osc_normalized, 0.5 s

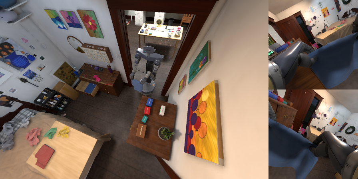R 499 -90 338, 52 20 -83, 85 0 53, 1, tips 20 43 123, 17 61 126, 4 58 124, -12 53 121, -28 54 109. L 500 99 338, 52 -21 -83, -85 0 -53, 2, tips 19 -43 122, 24 -61 126, 5 -59 126, -13 -53 122, -27 -54 109. Base. Camera 1292 545 1782, -37 -30 -88, -51 86 -8

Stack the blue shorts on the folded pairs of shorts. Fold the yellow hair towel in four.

[0.001, -0.001, -0.001, 0.000, 0.000, 0.000, 1.00, 0.000, 0.000, 0.000, 0.000, 0.000, 0.000, 0.000, 0.000, 0.000, 0.000, 0.000, 0.000, 0.000, 0.000, 0.000, 0.001, -0.001, -0.001, 0.000, 0.000, 0.000, 1.00, 0.000, 0.000, 0.000, 0.000, 0.000, 0.000, 0.000, 0.000, 0.000, 0.000, 0.000, 0.000, 0.000, 0.000, 0.000, 0.696, 0.059, -0.165]
